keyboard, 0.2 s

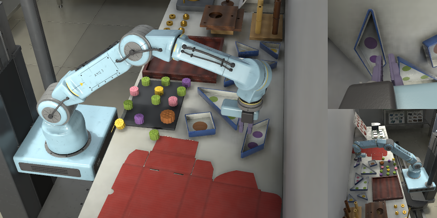R 195 900 976, 0 100 0, -95 0 30, 13. Camera 942, -4 64 77, 100 6 0

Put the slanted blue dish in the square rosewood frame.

> a1 f12 s1
